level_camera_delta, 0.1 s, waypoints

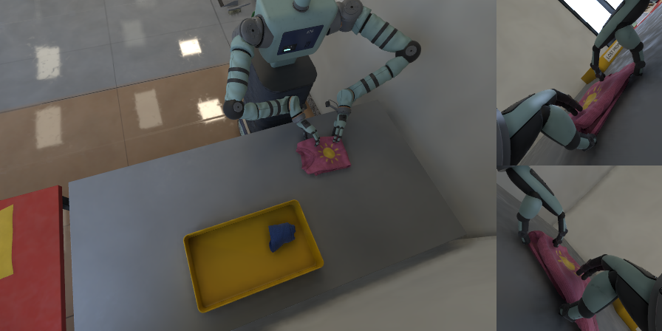R 348 970 545, 30 87 -40, 51 -50 -70, 57, tips 13 6 104, 18 75 105, 3 76 105. L 465 972 568, -11 85 -51, 17 53 83, 47, tips 13 -13 104, 17 -72 106, 3 -73 105. Base. Camera 998, 4 92 39, 100 -4 0

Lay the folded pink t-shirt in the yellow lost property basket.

R501503497499500500489t501510500i499492500m500496500 L500502498500500500488t501489498i500507499m500505500 B500501500
